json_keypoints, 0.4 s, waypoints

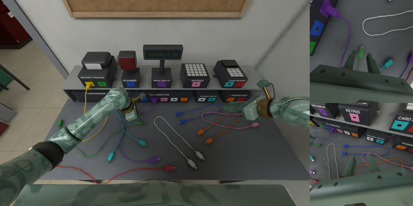R 428 -333 196, 58 36 -73, 53 -85 1, 35. L 444 81 63, 9 -33 -94, -97 -26 0, 33. Base. Head 0 53. Camera 120 -1 629, 60 0 -80, 0 -100 0
{"right": {"points": [358.3, -375.8, 283.2, 413.7, -309.5, 195.5, 442.7, -355.8, 195.9]}, "left": {"points": [433.4, 121.4, 175.9, 418.8, 74.4, 63.3, 469.8, 88.1, 63.3]}, "base": [0.0, 0.0, 0.000], "head": [0.001, 0.926]}

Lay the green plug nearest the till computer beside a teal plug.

{"right": {"points": [357.9, -375.5, 283.4, 413.2, -309.2, 195.7, 442.3, -355.5, 196.1]}, "left": {"points": [429.6, 120.0, 128.8, 416.4, 72.7, 16.1, 467.4, 86.7, 16.7]}, "base": [0.2, 0.0, 0.000]}
